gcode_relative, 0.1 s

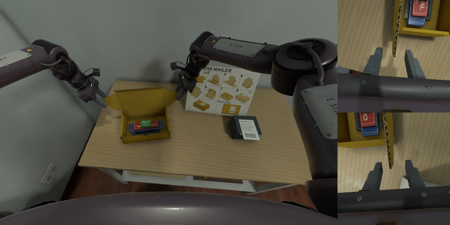R 615 -46 171, -7 37 -93, 99 13 -3, 40. L 567 313 172, 2 -38 -93, -99 -13 3, 40. Base. Head 0 54. Camera 130 2 697, 58 0 -82, 0 -100 0

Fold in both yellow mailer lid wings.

T1 G91 G1 X0.7 Y-0.1 Z-0.6
T2 G91 G1 X0.3 Y0.0 Z-0.1
